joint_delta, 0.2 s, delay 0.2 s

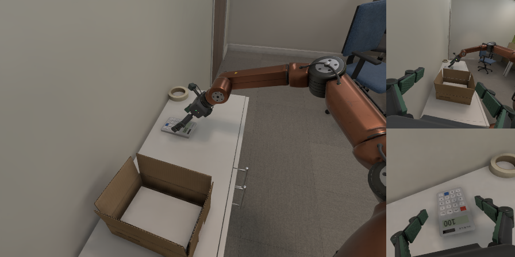R joints 63 93 -72 75 -79 31 4, 720 -615 57, 66 -8 -74, -13 -99 0, 130. L joints 65 37 7 90 108 -90 137, 681 114 372, 4 -97 -22, -98 1 -21, 138. Torso joints 279. Camera 441 138 751, 20 -70 -68, -97 -26 -2

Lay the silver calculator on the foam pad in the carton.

R502477472478509474491500 L499500500500500500499500
